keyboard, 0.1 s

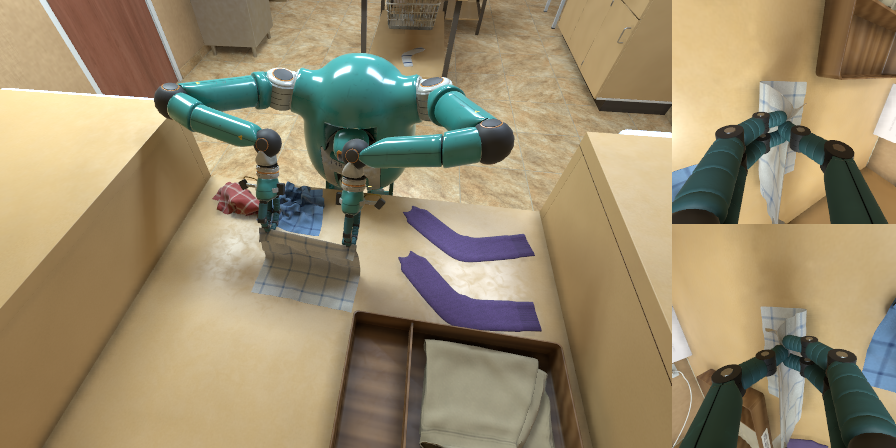R -226 747 619, -11 87 -48, 18 49 85, 0, tips 0 -4 142, 12 7 144, -12 6 145. L -2 746 560, -11 87 -48, -18 -49 -85, 0, tips 0 2 142, 12 -5 146, -12 -3 144. Base. Camera 878, -4 77 64, 100 5 0

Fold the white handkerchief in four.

R> d2 f6 w8 L> d2 f6 w7
